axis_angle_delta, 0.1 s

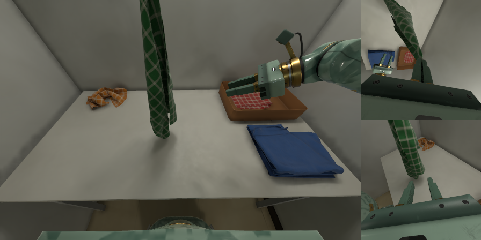R 474 -161 334, 33 78 -53, 92 -39 0, 35. L 518 67 599, 48 -25 -84, 88 17 45, 2. Base. Head 0 49. Camera 152 0 552, 66 0 -75, 0 -100 0

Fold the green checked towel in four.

left position: 0.0 0.0 0.0; gripper: 0.5
base: 0.0 0.0 0.0
